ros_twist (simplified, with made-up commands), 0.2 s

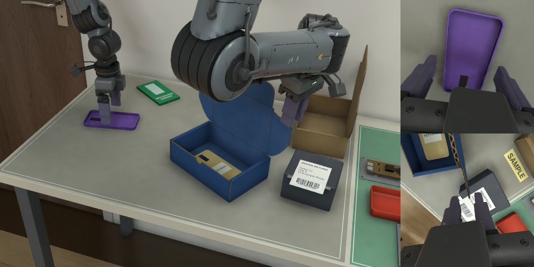R 256 -103 1007, -1 14 -99, 97 24 2, 24. L -9 367 837, 0 0 -100, -59 -81 0, 94. Base. Camera -357 -735 1540, 42 71 -57, 87 -49 3

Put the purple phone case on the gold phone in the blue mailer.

right_twist: {linear: {x: 0.000, y: 0.000, z: 0.000}, angular: {x: 0.00, y: 0.00, z: 0.00}}
right_gripper: {position: 0.024}
left_twist: {linear: {x: 0.005, y: 0.005, z: -0.069}, angular: {x: 0.00, y: 0.00, z: 0.00}}
left_gripper: {position: 0.094}
cmd_vel: {linear: {x: 0.000, y: 0.000}, angular: {z: 0.00}}
